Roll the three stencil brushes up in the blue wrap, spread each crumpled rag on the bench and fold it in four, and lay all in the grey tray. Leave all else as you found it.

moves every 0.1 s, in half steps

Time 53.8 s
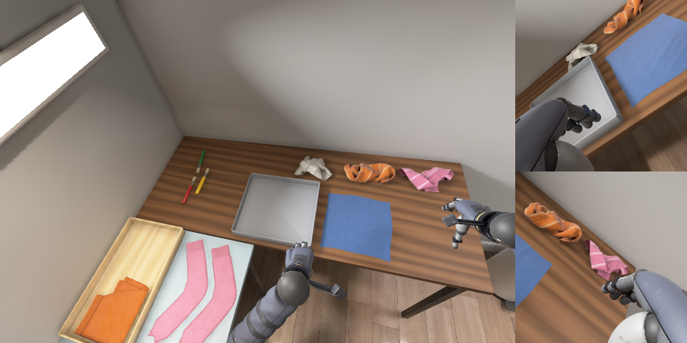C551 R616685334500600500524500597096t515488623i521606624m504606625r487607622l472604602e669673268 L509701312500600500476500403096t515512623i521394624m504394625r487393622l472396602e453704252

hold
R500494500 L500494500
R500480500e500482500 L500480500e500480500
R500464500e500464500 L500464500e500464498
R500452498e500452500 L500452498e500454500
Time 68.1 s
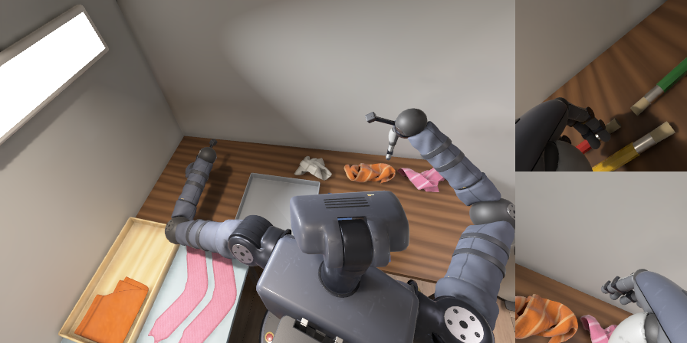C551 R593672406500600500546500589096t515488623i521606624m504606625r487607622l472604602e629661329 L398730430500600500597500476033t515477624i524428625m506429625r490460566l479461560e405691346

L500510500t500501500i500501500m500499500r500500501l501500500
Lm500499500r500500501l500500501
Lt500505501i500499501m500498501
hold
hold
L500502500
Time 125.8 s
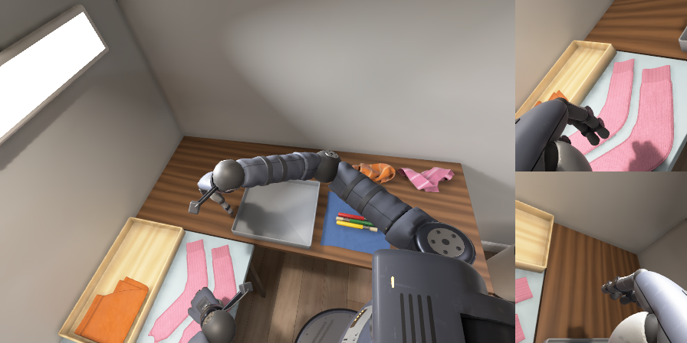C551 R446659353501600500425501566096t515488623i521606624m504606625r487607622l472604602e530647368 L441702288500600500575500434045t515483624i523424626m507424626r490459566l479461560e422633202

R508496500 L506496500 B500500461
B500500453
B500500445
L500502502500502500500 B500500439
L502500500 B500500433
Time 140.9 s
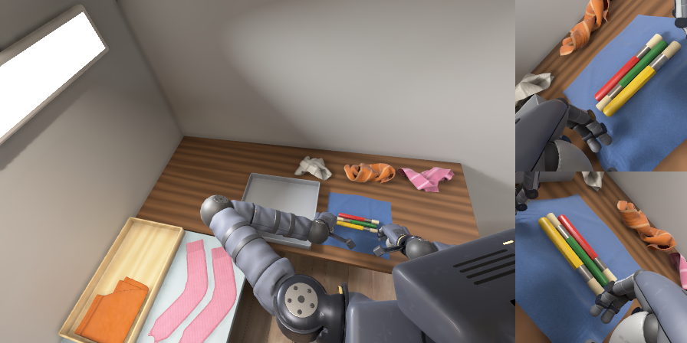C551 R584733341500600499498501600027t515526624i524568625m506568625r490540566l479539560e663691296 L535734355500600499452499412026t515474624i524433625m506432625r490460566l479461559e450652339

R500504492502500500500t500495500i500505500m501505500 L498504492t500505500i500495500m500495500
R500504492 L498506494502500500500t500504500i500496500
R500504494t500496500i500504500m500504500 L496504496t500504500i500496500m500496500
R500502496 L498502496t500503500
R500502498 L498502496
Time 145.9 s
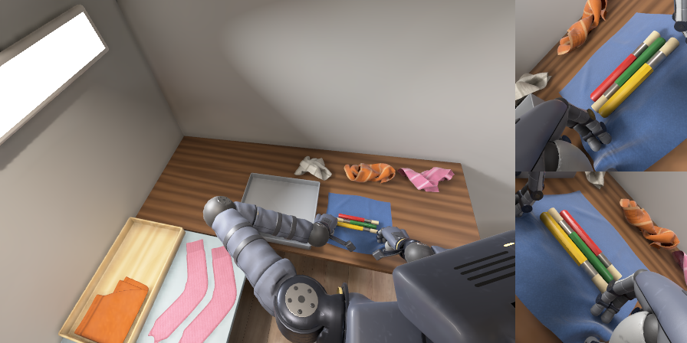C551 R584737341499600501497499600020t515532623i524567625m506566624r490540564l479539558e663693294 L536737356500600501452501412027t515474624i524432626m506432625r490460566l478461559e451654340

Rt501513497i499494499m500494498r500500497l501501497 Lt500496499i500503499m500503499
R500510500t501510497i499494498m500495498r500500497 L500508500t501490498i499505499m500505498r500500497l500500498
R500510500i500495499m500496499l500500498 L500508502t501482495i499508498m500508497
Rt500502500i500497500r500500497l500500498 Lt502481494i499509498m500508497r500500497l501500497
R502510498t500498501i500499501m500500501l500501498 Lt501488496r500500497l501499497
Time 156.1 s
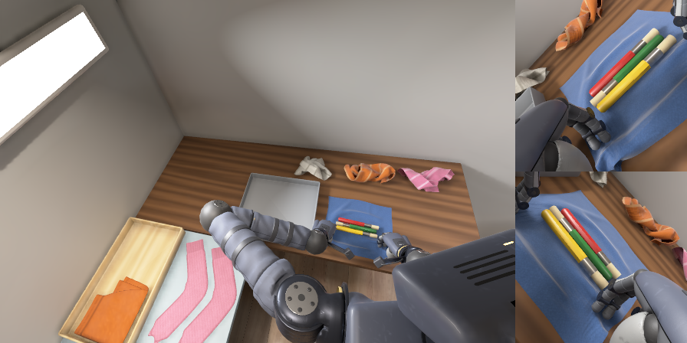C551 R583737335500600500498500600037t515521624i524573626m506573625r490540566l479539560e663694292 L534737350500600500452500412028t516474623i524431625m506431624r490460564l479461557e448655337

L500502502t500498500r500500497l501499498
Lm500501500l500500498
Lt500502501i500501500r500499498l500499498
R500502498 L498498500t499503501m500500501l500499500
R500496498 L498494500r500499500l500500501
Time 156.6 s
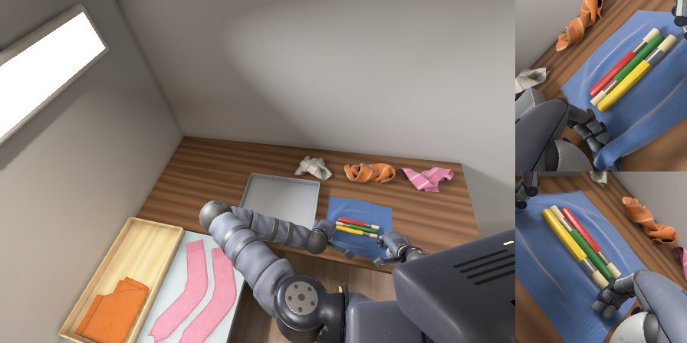C551 R583737335500600500498500600038t515520624i524573626m506573625r490540566l479539560e663694292 L534737350500600500452500412025t515472624i524433625m506433625r490459561l479460555e448655337

R500490498i500500499 L500488500r500500502l500500502
R500486498 L500484500m500501500l500501502
R500486498t500501500i499500500 L500484498t500506500i500494500m500494500r500500505l500501504
R500486498i500500501 L500486498r500500504l501501503
Lr500500502l500500502
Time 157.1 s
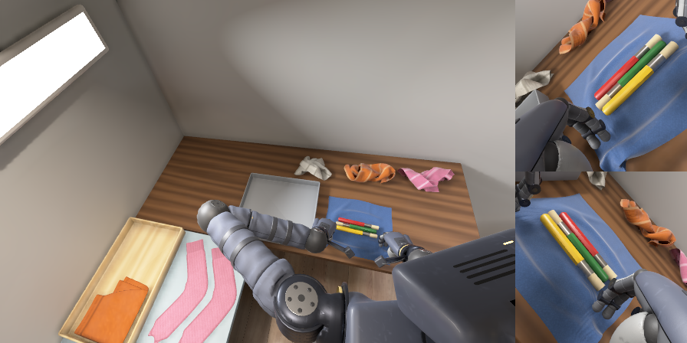C551 R583733335500600500498500600039t515520624i523573626m506573625r490540566l479539560e663694293 L534733349500600500452501412036t515478624i524428625m506428625r490460566l479461559e447653336

Lr500500501
L500500500
R500500498500502500500t500501500i500499500m500499500 Li500501500m500501500
R498500494500506502500 L502500498500496498500l501500500
R498500488502510502500i500498500 L502500496500494498500i500499500m500499500
R497500484502516502500t500505499i500496499m500498499l500500499 L504500494498490498500t501494499i500501500m500502499r500500499
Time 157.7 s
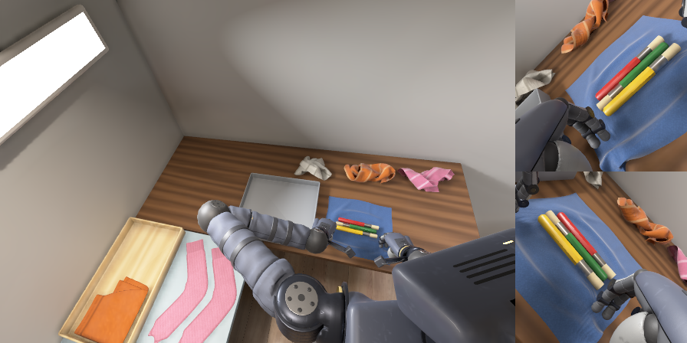C551 R583733333499600501502500600037t515521624i524572626m506572625r490540566l479539560e662695292 L534733349501600501454501411037t515479624i524427625m506427625r490460566l479461559e447654336

R497500482502520504500t500504500i500497500m500497500l499500500 L504500494498488496500t500496500i500504500m500504500r499500500
R497500484502522504500t500506499i500496499m500497499l500500499 L504502496500486496500t500494500i500503500m500503500r500500499
R499500486502520504500t500498500i500499500m500500501l501500500 L504502496500488496500t500502501i500500501m500499501
R498500492502518502500t500502500i500498500m500499500l501500500 L502502498498490496500t500499500i500501500m500501500r501500500
R498504496500514502500t501509498i499495499m500495499r500500498l500500499 L500504500498490496500t501490498i499506499m500506499r500500498l500500498
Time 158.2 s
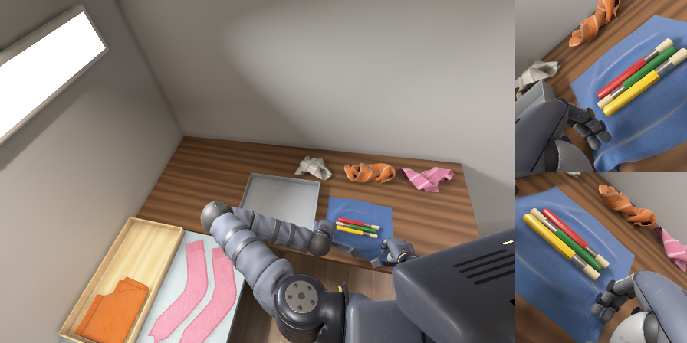C551 R582733330496600503520498598030t515525624i524568625m506570625r490540566l479539559e658700290 L535733348505600500464501407031t515475624i524429626m506429625r490460565l479461559e449657337

R500508498500508502500t500501501i500500501m500498500r500500501l500500501 L498508500500494498500t499500500i500501500m500501500r500500501l500500501
R500512500t500504500i500498500m500497500r500500499l500501500 L500512498t500494499i500504499m500503499r499500500l500500499
R500512500t499496501i500503500m500501501r500500501l500500501 L500512498t499505501i501499500m500499500r500500501l500500501
R500510500i500501500 L500510500t500503501m500500501
Lm500499501
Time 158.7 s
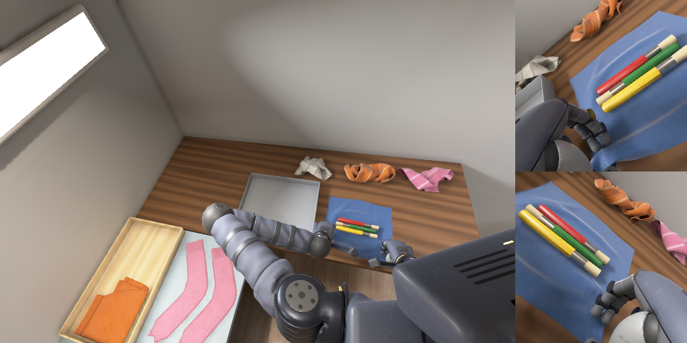C551 R582736330495600503523498597025t515527624i523567625m506567625r490540566l479539560e657702289 L535736348505600500467502406025t515473624i524433625m506433625r490460566l479461559e449659337

L500502500
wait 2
R500502500
R500504500 L500504500
R500506500 L500506500
R500506500 L500506500
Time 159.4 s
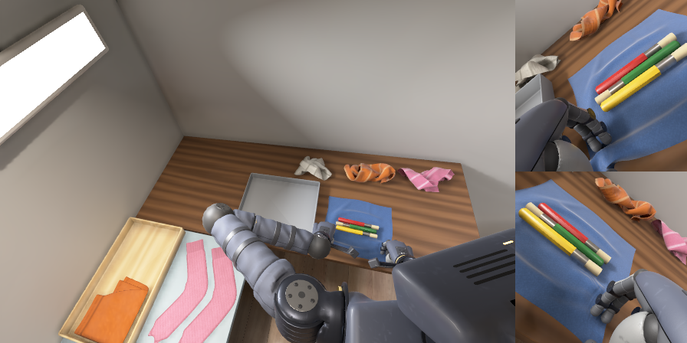C551 R582737330495600503523498597026t515526624i523567626m506567625r490540566l479539560e657702288 L535737348505600500467502406027t515474625i524432625m506432625r490460566l479461559e449659337

R500506500 L500506500
hold
Rt500499501
R500506500m501501501 L500506500
Rt500501500i500499499 Lt500498500i500499501
R500506498t501506499i500496499m500497499r500500499l500500499 L500506498t501494499i499501500m500502499
Rt501511497i500493498m499495498r500500497l501500497 Lt501487497i499504499m500505498r500500497l500500498
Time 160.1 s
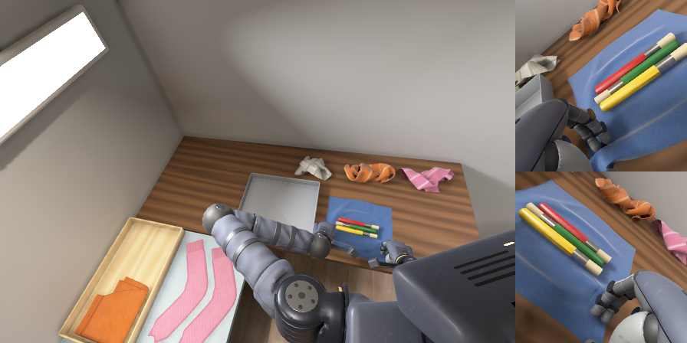C551 R582737330495600503523498597024t515527624i523566625m507567625r490540566l479539560e657702288 L535737348505600500467502406026t514473624i524432625m506433625r490460566l479461559e449659337

R500504498t502517495i499491498m499492497 L500506498t502480494i499509498m500509497l501500497
R500504498t502522492i498489497m500490496r500500497l501501497 L500504500t503475491i499511497m499511496r500500497
Rt502517494m500492498r500500497l501500497 L498502498t502481492i499510497m499510497r500500497l501499497
R498502496t501512495i499493498m500493498r500500497 L498502496t502488495i499508498m499508498r500500497
R498506496t501508497r500500497l500500498 L498504496r500500497l500500498
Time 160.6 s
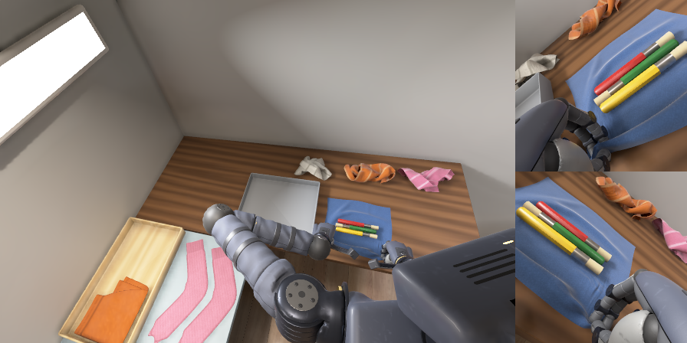C551 R582737329495600503523498597000t517548618i522557623m506556622r490540561l480539555e657702288 L535737348506600500467502406000t517453618i523440623m505444622r490460561l479460555e449660337

R500508498t501507497i500493498m500495498r500500497l500500498 Lt501489496i499509498m500506498r500500497l500500498
R500510498t500506498m500496499l500501498 L498506498m500506498l500500498
R500510496t501508497i499492498m500495499r500501498l500501498 L498506496t501488495i499510497m500507497r500499498l500499498
R498508496 Lt501489496
R498508496t501512495i498490497m499494498l500501499 Lt501486494i498512496m500509497r499499499l500499499
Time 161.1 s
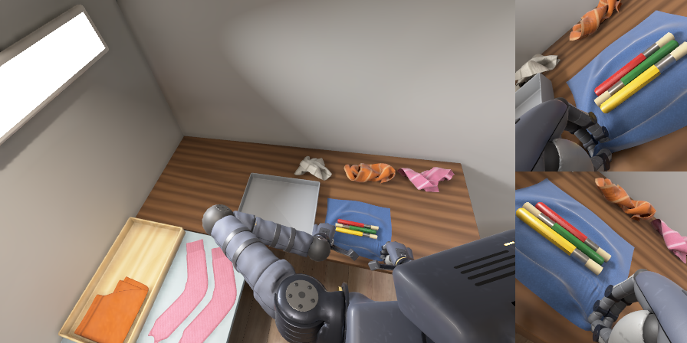C551 R582737329495600504523497597000t517548619i523556623m506553622r491540558l479540552e657702287 L535737347506600501467503406000t517452620i524440624m505445623r491459558l479459552e449660336

R498508494m499494498r499501499 L498506496t501486493m500509496r499499499l500499499
Rt502514493i498488496m499493497l500501499 Lt501484492i498514495m500510495
R500508494t502515493m500493497r499501499 L498508494t501483491r500499499
Ri498487495r500502499 Lr500499499
R500508496i498487495m500493497 L498506496m499510495
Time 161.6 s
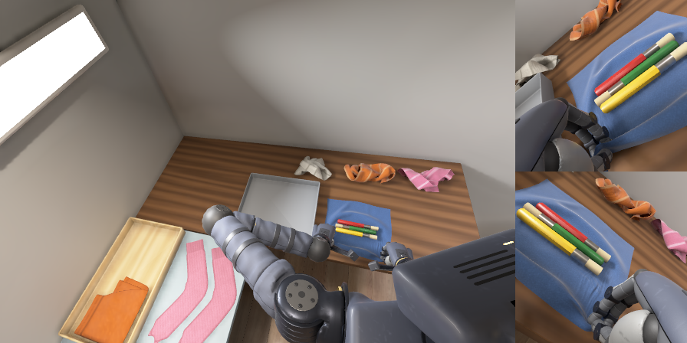C551 R581737328495600504523497597000t516549619i523555624m506551622r490542556l478542551e657703287 L534737347506600501467503406000t517452620i524440625m506445623r490458556l478458551e449660336

Rt502516492i498486495m499492496 Lr500499499
hold
R498506496m500492496 Lt501483491
Rt502516491i496487494 Lm500510495
Rt502516492m500492496
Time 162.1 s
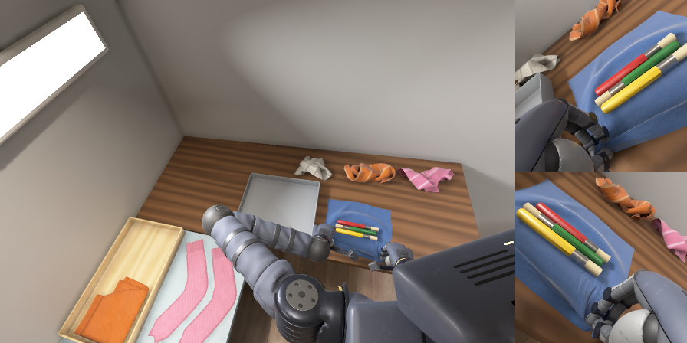C551 R581737328495600504523498597000t517551619i525554625m506549622r490543556l478542551e657703287 L534737347506600501467503406000t518452620i524440625m506446623r490457556l478458551e449660336

Ri496486494 Li497515495
Rt502516492
L500508496t501482491
Rt502516491 Lm499510495
Rt502516491m499494497 L498508496
Lt501481491m499511495
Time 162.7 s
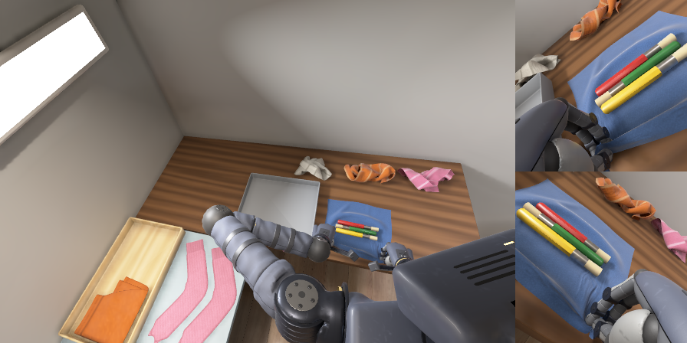C551 R581737328495600504523498597000t517551620i525553625m505547621r490543556l478542551e657703287 L534737347506600501467503406000t518453620i524441625m507446623r490457556l478458551e449660336

R500502500m500494497 L498504498i497515494
R500498500 L500500498
R500494502 L500496500t501481490i497516494
R500488502t502515492i495486494 L500490502m498512494
R500484502 L500484504t501480490
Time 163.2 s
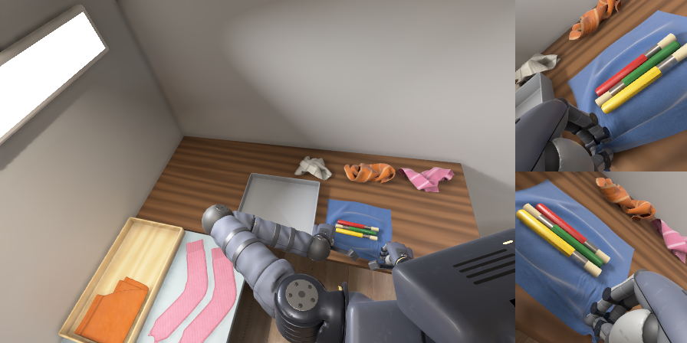C551 R581736328495600503523499597000t517553619i525553625m505545620r490543556l478542551e657703288 L534736346505600500467502406000t518452621i525440625m507446624r490457556l478458551e448660336

R502484504 L502484504i496516494
R500488504i495485494 L502488502
R500496500m500495498 Li496517493
Lt501480489m500511494
Rt502516491i495484493
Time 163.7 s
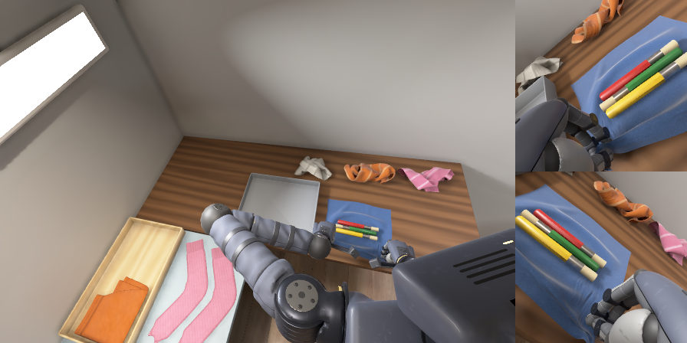C551 R582733328495600503523498597000t517552620i525554626m506544620r490543556l478542551e656702289 L535734347505600500467502406000t518452621i525440626m506448624r490457556l478458551e448658336

R500498500500496500500t500514492i496486494m499498499 L500500500
R500496502500490500500t498504497i498492497m499503502r500500503l500499501 Lt500479489
R500494502500482500500t497488502i500502500m500512505r500497505l501498506
R498492502500474498500t497482503i500506501m500515506r500498509l501498505
R498490502500470498500t497480504i500509502m500517506l500499503
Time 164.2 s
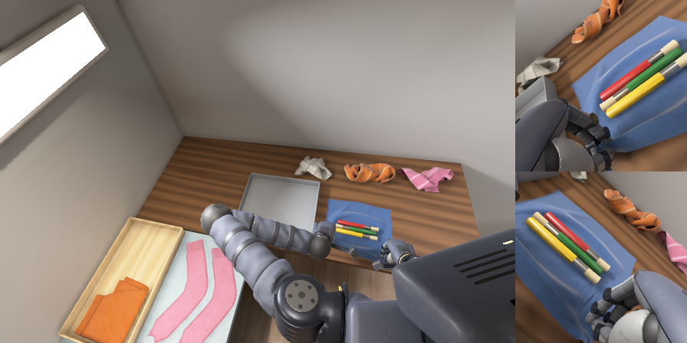C551 R581732329495600502511498599000t517547620i525556626m505549622r490540561l479539555e660699289 L535734347505600500467502406000t519452621i525440626m507447624r490457556l478458551e448658336

R498488504500468500500i500506501r500500504l500500502
R498490504500466500500t499491501i499505500m500507501r500500502
R498492502500466500500t500496501i499502499m501504500l500500502
R498494502500466498500t501496501i499503499m501504500l500500502e530466503
R498496502500468498500t501498501
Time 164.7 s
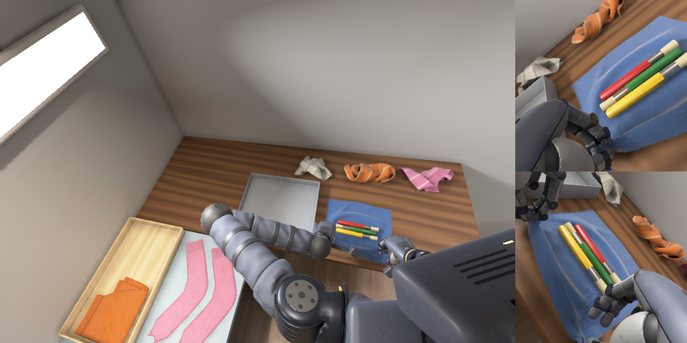C551 R581730330496600501480498598020t514529624i524564626m506563626r490540566l478539558e667692289 L535734347505600500467502406000t519452621i525440626m507447624r490457556l478458551e448658336

R500500502500468500500i500502500m500502500
R500500500500466500500l501500501
R500500500500466500500t501499500i500501499m500502499
R498500500500468500500
R498500500502468500500i500502500m500502500
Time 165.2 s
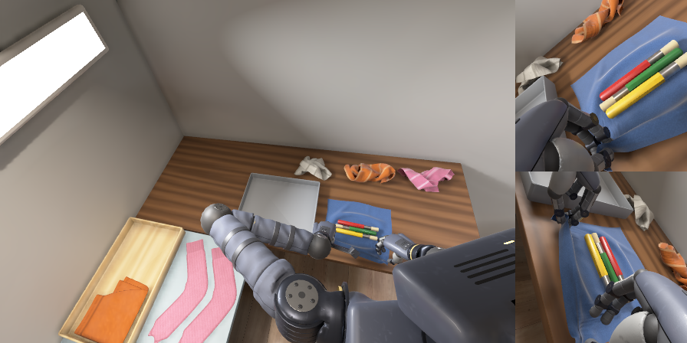C551 R580730330497600500451498587024t515527624i524566625m506566625r490540566l479539559e673685289 L535734347505600500467502406000t519452621i525440626m507447624r490457556l478458551e448658336

R498500500502468500500t500499500
R498500500500468500500t500498500i500502500m500502500e514468511
R498502500500466498500
R498500502500466498500t500498500i500502500m500502500
R498500500500468500500
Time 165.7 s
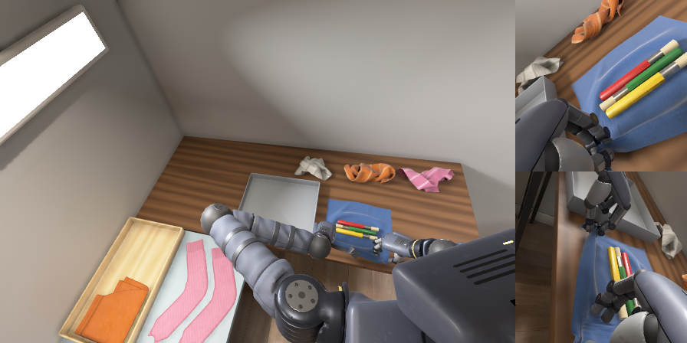C551 R580730330498600500427499568028t515525624i524568625m506568625r490540566l479539559e676677291 L535734347505600500467502406000t519452621i525440626m507447624r490457556l478458551e448658336

R500502500500468500500t500498500m500502500
R500502498500466500500
R498502500500466498500t500498500i500502500
R498504500500468498500
R498504500500470500500m500501500
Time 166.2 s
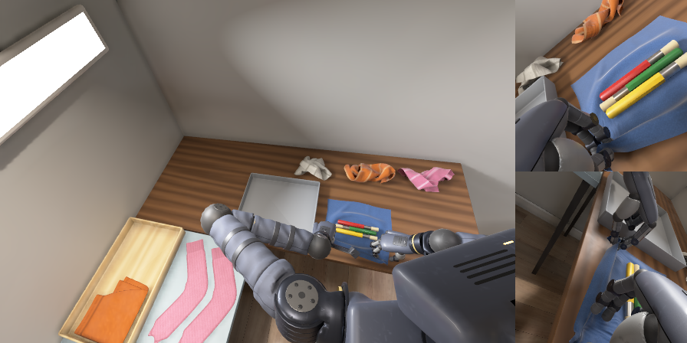C551 R579731330499600500410499543033t515523624i524571626m506570625r490540566l479539559e677671295 L535734347505600500467502406000t519452621i525440626m507447624r490457556l478458551e448658336

R500502500502476500500
R500500498502484500500
hold
hold
hold
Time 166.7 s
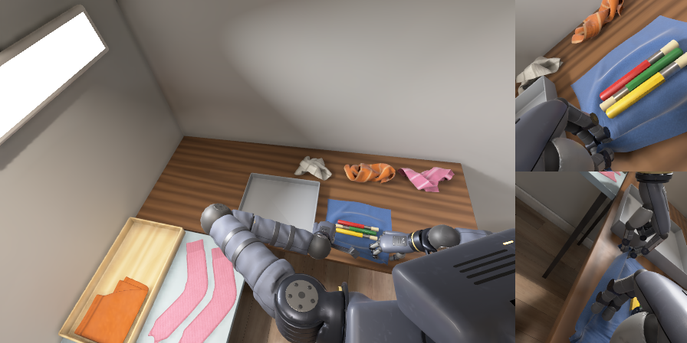C551 R579731330499600501405499532033t515523624i524571626m506571625r490540566l479539559e677668296 L535734347505600500467502406000t519452621i525440626m507447624r490457556l478458551e448658336

R494504502
R488508502
R484510501
R486512501
R490514502
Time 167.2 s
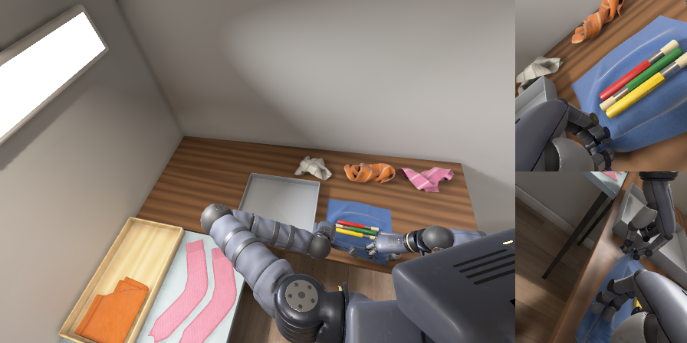C551 R576733330499600501405499532033t515523624i524571626m506571625r490540566l479539559e675671298 L535734347505600500467502406000t519452621i525440626m507447624r490457556l478458551e448658336

R496516502
R500514500
R502510500
hold
hold
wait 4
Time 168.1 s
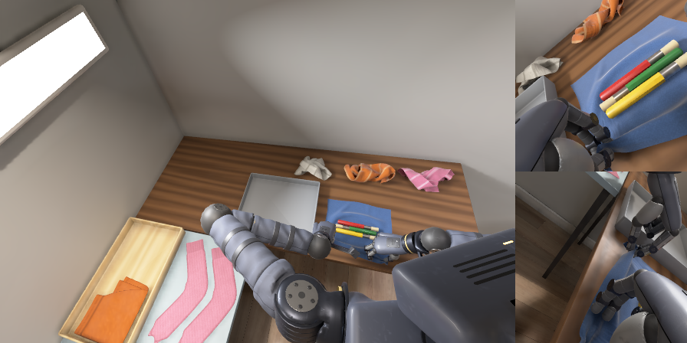C551 R576736330499600501405499532033t515523624i524571626m506571625r490540566l479539559e674672298 L535734347505600500467502406000t519452621i525440626m507447624r490457556l478458551e448658336

R500504500
R500506500
R498508498
R498506498
R500506498
Ri499501500 L500500500
R500508500498500500500t501500501
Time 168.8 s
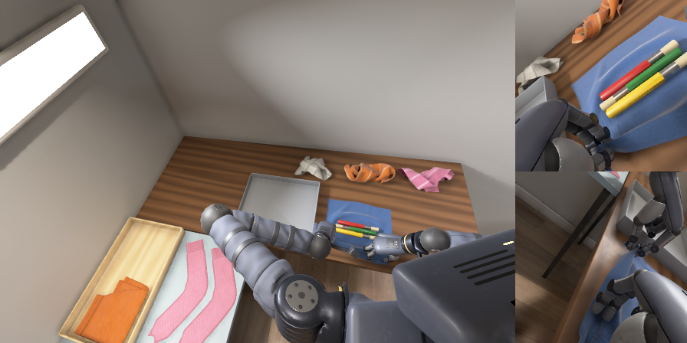C551 R576737330499600501405499532034t514522624i524571625m506571625r490540566l479539559e674673298 L535734347505600500467502406000t519452621i525440626m507447624r490457556l478458551e448658336

Rt501502500i500498500m500499500
Rt501509499i500495499m500496499r500500498l500500499
Rt502515496i500492498m500493498r500500497l500500497
Rt502515496i499493498
Rt501513497i499494499m500494499r500500497l501500497
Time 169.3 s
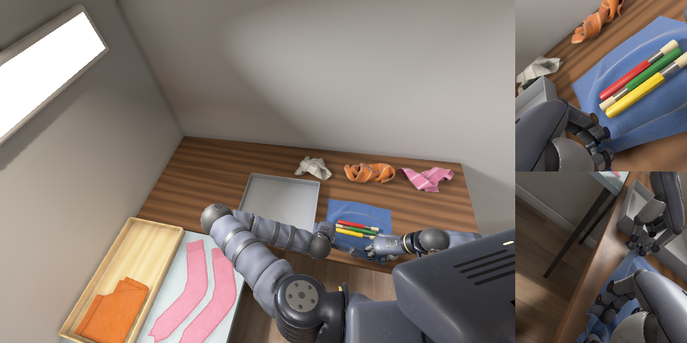C551 R576737330499600500405499532016t516534621i523565624m506565623r490540564l479539557e673673299 L535734347505600500467502406000t519452621i525440626m507447624r490457556l478458551e448658336

Rt500506499r500500497
R502508500t500501501m500498500r500500497l501501498
Rt500497502r500500497l500500498
R504510500t499495502i500499501m500501501l500500498
Rt499495502i501500501r500501497l500500498
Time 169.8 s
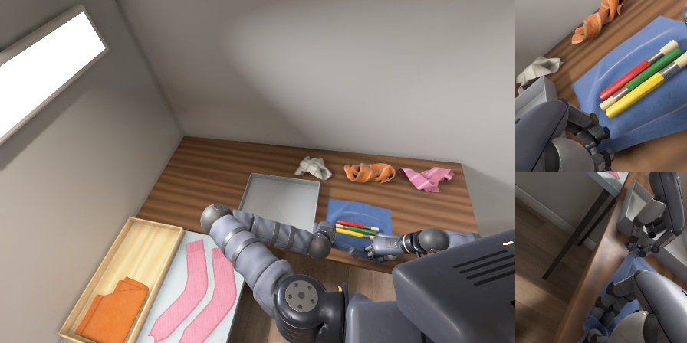C551 R575737330498600501405498532010t516537622i523561624m506562624r490540559l479540553e673673299 L535733347505600500467502406000t519452621i525440626m507447624r490457556l478458551e448658336

Rt499495501m500501501r499501499l500501499
Rt499495502r499501500l500501501
R504510498i500501501m500501501r500500501l500500501
Rt499494502i500502501m500502501r500500502l500500502
Ri500503501m500501501r500498504l501498503
R504510498r500499506l500499505
Rt500498501i500502501
